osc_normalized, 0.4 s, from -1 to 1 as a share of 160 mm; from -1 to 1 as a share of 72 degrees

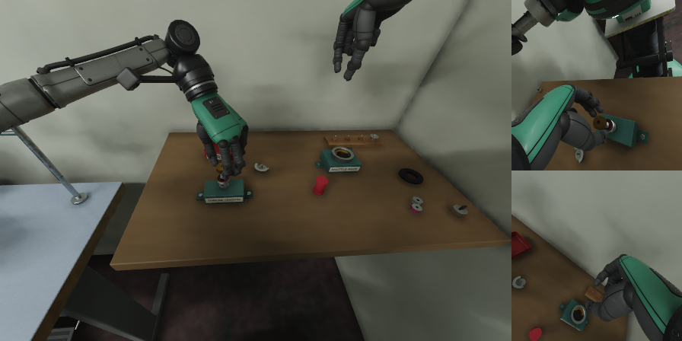R 566 -247 1118, 0 0 -100, 100 0 0, 15, tips 15 25 124, 15 68 125, 6 44 74, -10 40 66, -22 39 60. L 490 4 956, 0 0 -100, 80 60 0, 31, tips 15 -24 125, 24 -70 126, 6 -70 125, -10 -41 67, -22 -39 60. Base. Camera 179 -14 1230, 72 -13 -68, -15 -99 3

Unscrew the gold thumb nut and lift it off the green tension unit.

[0.000, 0.000, 0.000, 0.000, 0.000, 0.000, 0.67, 0.000, 0.000, 0.000, 0.000, 0.000, 0.000, 0.000, 0.000, 0.000, 0.000, 0.000, 0.000, 0.000, 0.000, 0.000, 0.003, 0.001, 0.001, 0.002, -0.003, 0.009, 0.93, 0.001, -0.041, 0.000, 0.000, 0.055, 0.000, 0.000, 0.039, 0.000, 0.000, 0.000, 0.000, 0.000, 0.000, 0.000, 0.000, 0.000, 0.000]
